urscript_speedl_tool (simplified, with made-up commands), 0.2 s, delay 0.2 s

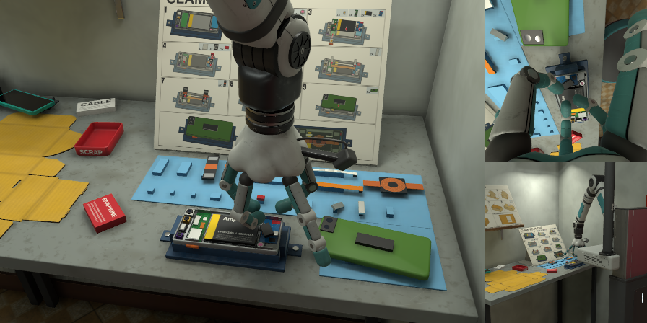R 18 427 482, -3 100 -1, -97 -3 -26, 22, tips 0 -20 131, 112 -36 130, 11 15 132, -11 15 131, -112 -36 130. Base. Camera 485, -2 57 82, 100 4 0

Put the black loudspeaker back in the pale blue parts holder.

speedl(in_tool([0.000, 0.000, 0.000, 0.00, 0.00, 0.00]), a=5)
rq_move(218)
set_thumb([0.000, -0.028, 0.025])
set_index([0.021, -0.008, -0.016])
set_middle([0.020, 0.025, 0.023])
set_ring([-0.019, 0.022, 0.022])
set_little([-0.019, -0.004, -0.019])
set_base([0.000, 0.000, 0.00])
